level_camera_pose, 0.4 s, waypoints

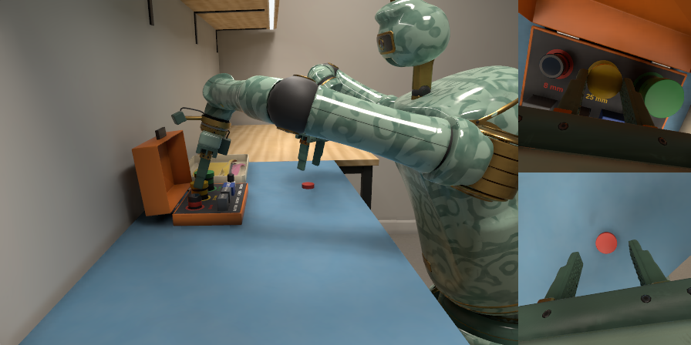R 130 237 1036, -16 98 14, 67 1 75, 60. L -146 236 883, -31 95 -2, -4 0 100, 42. Base. Camera 1087, -1 24 97, 100 3 0
R533559509484598514567501575060 L463559471469595498496500600042 B500500500

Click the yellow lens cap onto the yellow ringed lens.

R532559509 L463559471469595498495501600053 B500501500
